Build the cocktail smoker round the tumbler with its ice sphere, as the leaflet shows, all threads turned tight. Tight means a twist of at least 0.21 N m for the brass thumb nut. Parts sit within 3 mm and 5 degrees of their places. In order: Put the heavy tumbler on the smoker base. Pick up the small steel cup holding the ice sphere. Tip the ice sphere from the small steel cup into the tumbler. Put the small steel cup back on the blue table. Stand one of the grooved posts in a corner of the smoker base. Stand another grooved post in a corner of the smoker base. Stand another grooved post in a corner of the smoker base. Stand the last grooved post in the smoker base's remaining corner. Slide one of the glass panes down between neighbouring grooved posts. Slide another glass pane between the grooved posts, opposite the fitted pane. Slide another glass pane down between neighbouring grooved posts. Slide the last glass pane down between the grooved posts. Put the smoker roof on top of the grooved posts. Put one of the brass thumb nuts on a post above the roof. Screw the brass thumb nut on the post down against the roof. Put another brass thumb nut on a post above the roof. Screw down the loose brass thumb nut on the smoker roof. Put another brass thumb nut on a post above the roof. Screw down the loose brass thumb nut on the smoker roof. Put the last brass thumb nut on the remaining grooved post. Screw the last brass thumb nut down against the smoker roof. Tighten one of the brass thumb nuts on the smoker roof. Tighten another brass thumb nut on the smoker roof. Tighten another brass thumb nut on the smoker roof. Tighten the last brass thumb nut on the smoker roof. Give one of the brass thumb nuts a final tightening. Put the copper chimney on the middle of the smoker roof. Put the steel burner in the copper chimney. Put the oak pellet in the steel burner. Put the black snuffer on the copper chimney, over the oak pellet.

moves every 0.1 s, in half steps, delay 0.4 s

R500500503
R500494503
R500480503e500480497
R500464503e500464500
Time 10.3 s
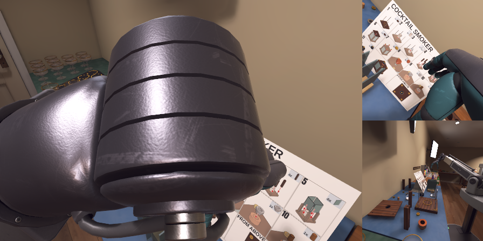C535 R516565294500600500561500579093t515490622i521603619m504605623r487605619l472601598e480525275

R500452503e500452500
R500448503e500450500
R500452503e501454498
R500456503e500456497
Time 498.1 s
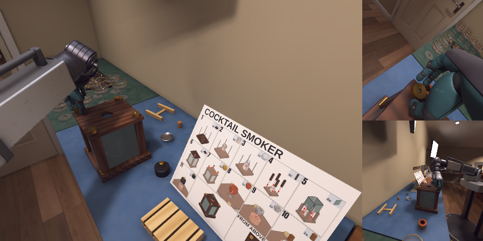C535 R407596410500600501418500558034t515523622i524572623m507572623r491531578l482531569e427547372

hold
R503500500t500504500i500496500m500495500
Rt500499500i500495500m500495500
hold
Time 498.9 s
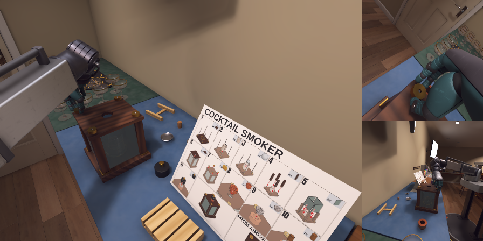C535 R407596410500600500418500557025t515525622i524566623m507565623r491531578l482532570e427547372

R503498500501598498500t502509497r500499496l502499496
R502498501501598498500t502510497i499496499m500496499r500499496l501499496
R503498500503598500500t502512496i499495499r500499496l501499496
R503498500503598500500t503514496m500495498r500499496l501499496
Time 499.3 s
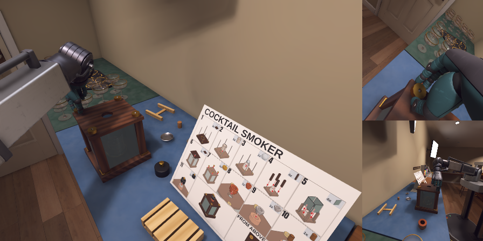C535 R407596410500600499446501584022t514528622i523565622m506564622r491531576l483531567e420548362

R503498500501598498500t503515495i499494499m500494498r500499496l501500497
R502498501500598497500r500499496
R502498501501598498500t503516495i499491498m500492497r500499496l500501498
R503498500501598498500r500499496
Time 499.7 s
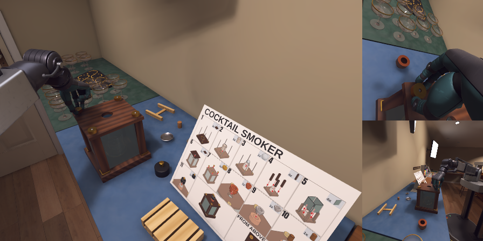C535 R407596409499600499516501599021t514528621i523565622m506564622r492530572l483530562e404548357

R503498500498598499500m500491497r500500496l500501498
R504498501498600499500
R503498500498600499500
R503496500498598499500r500500497
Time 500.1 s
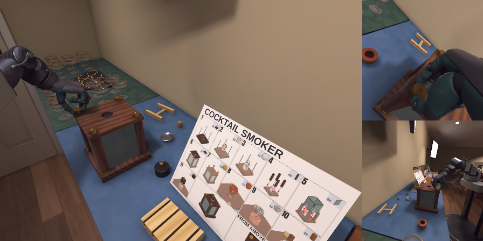C535 R407596409499600500578501563020t514529621i523565623m506564622r492528568l484530559e389548365

R502496501498590499500
R502496501498560499500
hold
hold
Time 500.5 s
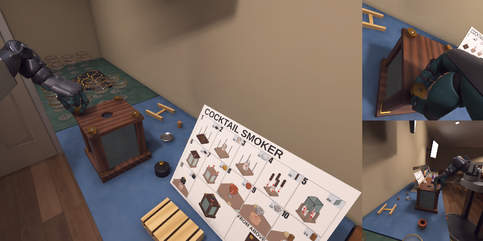C535 R407596409500600500600500495020t515529621i524564622m506563622r492528566l483531557e382547384

hold
R503498500500496500500t502508498i499496499m500496498r500500499
R504498501500482500500t499500500i501500500m500500499r500500501
R504498501500446500500t500499500i500501500m500501500r499500500
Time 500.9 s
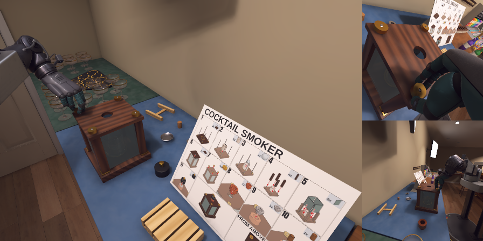C535 R407596409500600500592500461020t514529621i524564622m506564623r492528564l483531556e383547391

R504498501499412502500i500501500r500500499
R503498500500394500500t500500499i500502500m500501500r500500499
R502500501502390501500t499500499i500502500m500501500
R503500500502388501500t499497500i500504500m500504500
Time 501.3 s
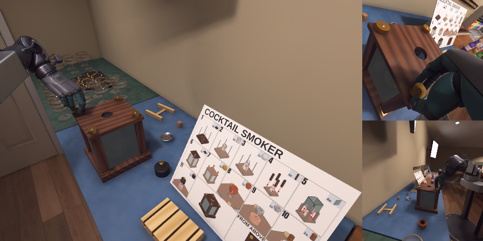C535 R407596409500600499596499472022t515527622i524565623m506564622r492528565l483531557e382547386

R503500500502390501500t499496500i500503500m500504500
R501500498502390501500
R502502501502390501500t500499500i500502500m500503500r500500503l500500502
R502502501502390501500t501500500r499502506l499500509
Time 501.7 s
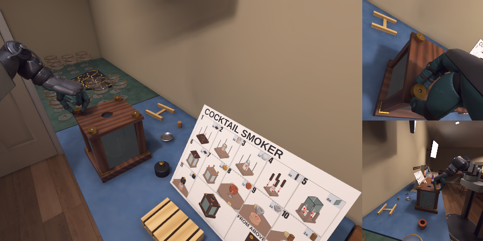C535 R407596410500600499588501547026t515526621i524567623m506566623r492528565l483531557e389547366

R503500500500390503500i500502500m500502500r499502507l499500507
R503500500500390503500l499501509
R502500501500388503500r500501503l500501506
R502500501500388503500r500501503l500501506
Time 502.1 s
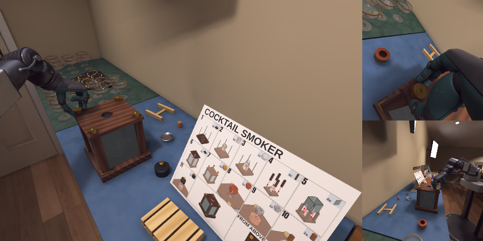C535 R407596410501600499525501597033t514523621i524570623m506571623r492528567l483531558e405548357

R503498500499398504500r500501503
R503498500499436504500r500501503
R504498501499476504500r500500502l501501502
hold
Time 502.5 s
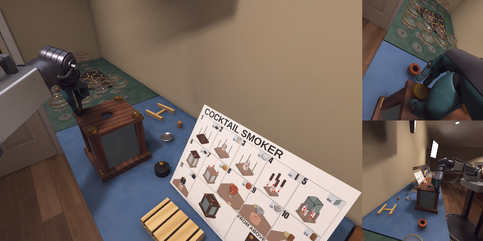C535 R407596410502600499446501584034t515523621i524572623m506572623r491531574l482531567e422548366

hold
Ri500501500m500499500l500500501
R501500498t500504500i500497500m500496500
Ri500494500
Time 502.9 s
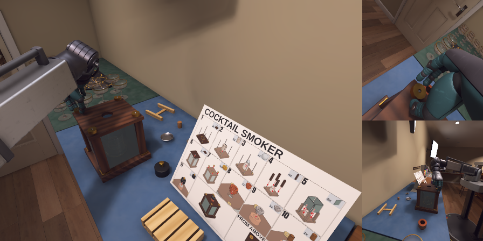C535 R407596410500600500418500557034t515523621i524572623m506572623r492531578l482532570e427548372

Ri500492500m500496500
Rt500503500i500497500m500496500
R502500501500508500500t500498500i500497500m500496500
R502500501500542500500t500502500i500501500m500499500r500500499l501500500
R503500500500578500500t501508498i499498500m500498499r500499496l501500498
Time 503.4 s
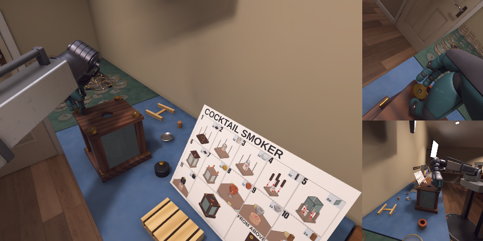C535 R407596410499600500418500557028t515526621i524568623m506569623r491531578l482532571e427548372

R504500498501594498500t501514496i499496499m500496498l502499496
R503498500501598498500t502515496i499494499m500495498r500499496
R502498501501598498500t503515495i499493498m500494497r500499496l502499496
R503498500501598498500r500499496l502499496
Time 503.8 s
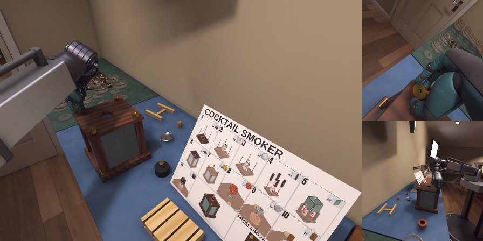C535 R407596410499600499432500573025t515525622i524565623m506565623r492531578l482532570e423548366

R503498500503598500500t504517495i499492498m499493498r500499496
R503496500501600498500r500499496l501499496
R503496500501600498500r500499496
R503498502501598498500i499491498m500492497r500499496l500500497
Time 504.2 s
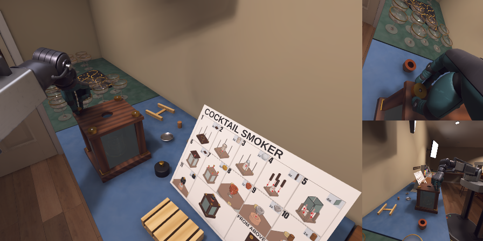C535 R407596410500600499497501600021t514528621i523564623m507564622r492530574l483531566e408548357

R504496501500600497500r500499496
R503496500500600497500
R503496500500598497500r500500496l501501498
R503496500498598499500
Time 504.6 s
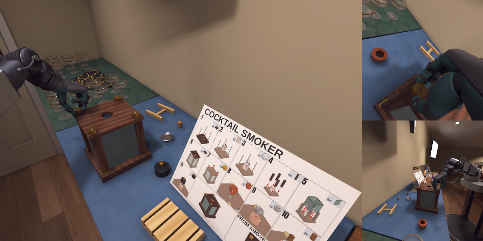C535 R407596409499600500565501576021t514529621i524565623m506564622r492529570l484529561e392548362

R504496501500598500500
R503496500498592499500t502516495i498491498r500500497l500501499
R503496500498558499500
R504496501498522499500
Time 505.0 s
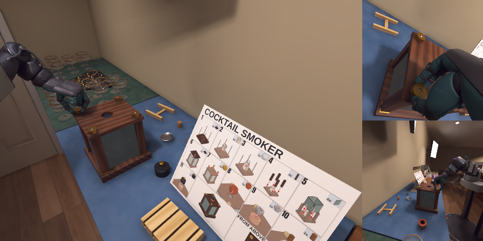C535 R407596409500600500599500513020t515529621i524565623m506564622r492528567l483530558e383548379

hold
hold
R503496500499494502500t502512496i499493498m500495498
R503496500499482502500t501504499i500498500m500498500
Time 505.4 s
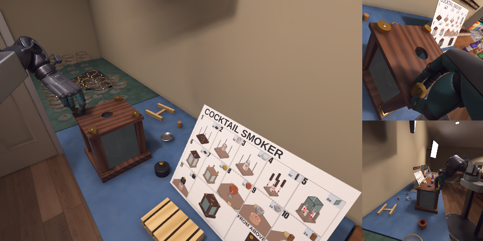C535 R407596409500600500592500462021t514529621i524565623m506564622r492528564l483531556e383547391

R503496500500448500500t500499500i500501500m500501500r500500501
R504498501500412500500r500500501
R503498500500394500500t499499500i500501500m500501500r500500499
R503500500502388501500i500502500m500501500r500500499
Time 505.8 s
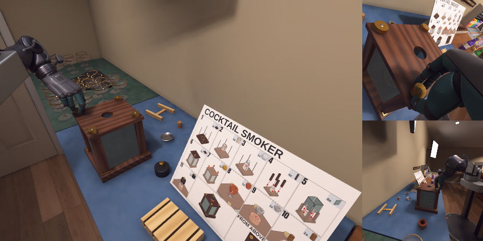C535 R407596409500600499593500464021t514528622i523565623m506564622r492528564l483531556e383547390

R503500500502388501500t499498500i500503500m500503500
R502500501502390501500t500496500i500504500m500504500
R500500500502392501500t500496499
R502502501502390501500t500498500i500503500m500503500r499501504l500500502
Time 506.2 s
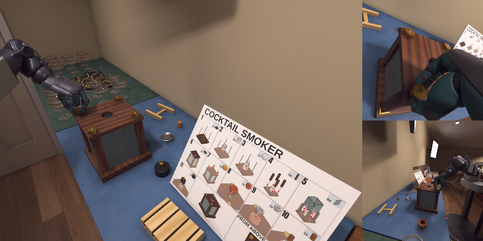C535 R407596409500600499596500528025t515526622i524566623m506565622r492528565l483531556e386547371

R503502500502390501500m500503500r499501505l499500509
R503500500500390503500t501501500i500502500l499500511
R502500501500390503500t501501500r500502508l500500506
R502500501500390503500r500502507l501500505
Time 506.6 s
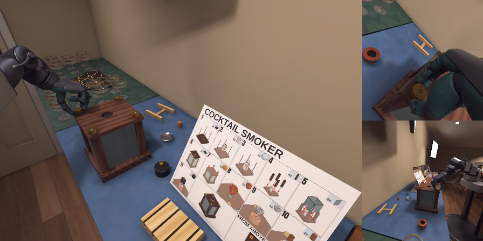C535 R407596409501600498544501590032t514522622i524570623m506569623r492528565l483531556e400548358

R502500501499390504500r500501506l501501504
R502498501499396504500r499501503
R502498501499434504500
R503498500500476503500l500501502
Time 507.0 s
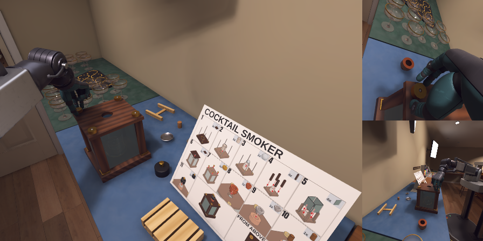C535 R407596410502600499465501594034t515523622i524572623m506572623r492530573l482531565e418548362

Rl500501502
hold
Rt500501500i500499500m500499500
Rt500505500i500496500m500496500
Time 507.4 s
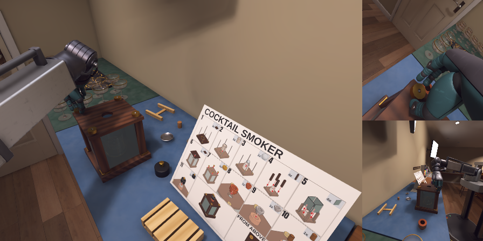C535 R407596410500600500418500557034t515523622i524572623m506572623r491531578l482532569e427547372

hold
Ri500495500m500496500
Rt500499500i500495500m500496500
Rm500496500
R503500500500508500500t500504499i500499500m500500499
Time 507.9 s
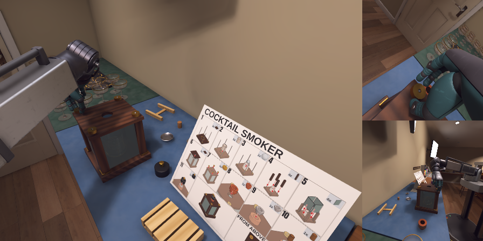C535 R407596410500600500418500557029t515525622i524570623m506570623r491532578l482532570e427548372

R503500500500542500500t501511497i499497499m500497499r500499497l501500499
R503500500500578500500t502518495i499494498m500494498r500499496l501499496
R501500498500594500500t502517495i499493498
R503498500500598500500t503518495i499492498m500494498r500499496l502499496
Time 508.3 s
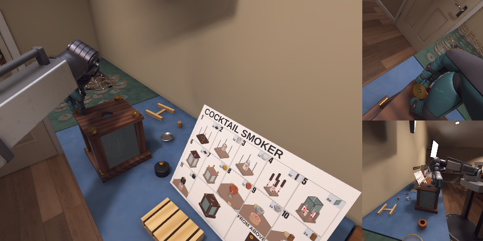C535 R407596410500600500418500558025t515525622i524565623m506565623r491532578l482532570e427548372

R502498501503598500500r500499496l502500496
R502498501503598500500r500499496l501500496
R503498500501598498500t504517494r500499496l501499496
R503498500501598498500t505517494r500499496l500499496
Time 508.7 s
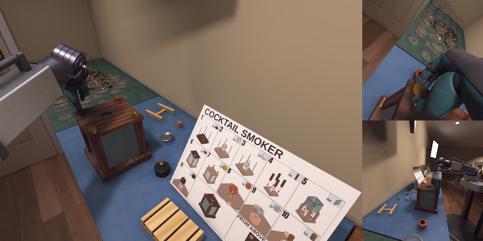C535 R407596410500600498462501593020t513529621i524564622m506564622r491531575l483531566e416548360

R503498500501598498500r500499496
R504498501501600498500m499493497r500499496
R503498502500600497500t504516495r500500496l500501498
R503498502500600497500r500500496
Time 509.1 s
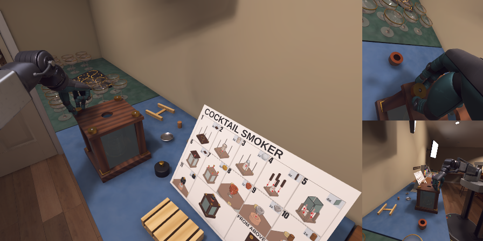C535 R407596409499600499533501594020t513529621i524564623m506564622r491530571l484531561e399548358

R504496501498598499500
R503496500498600499500r500500496
R503496500498600499500
R504496501498592499500
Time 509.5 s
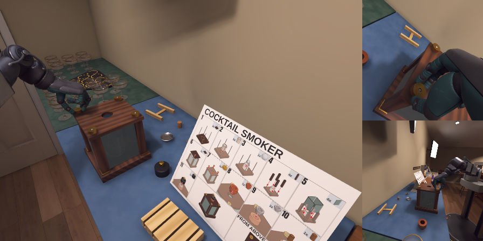C535 R407596409499600500588501548020t514529621i524564623m506564622r491529567l483531557e386548370

R504496501498556499500
R504496501498522499500
hold
hold
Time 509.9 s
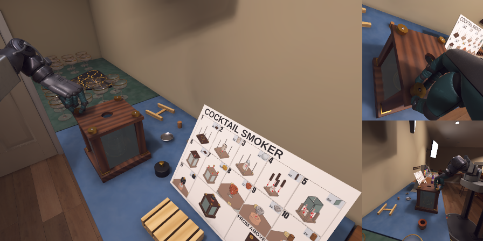C535 R407596409500600500597500477020t515529622i524565623m506564622r492529565l483531556e383547389

R506496499500494500500t503512496i499494498m500495498
R506496499500482500500t501504499i500498500m500498500r500500499
R504498501500446500500t499500500i500501500m500501500r500500501l501500500
R504498501500410500500t499500500r499500500l500500499
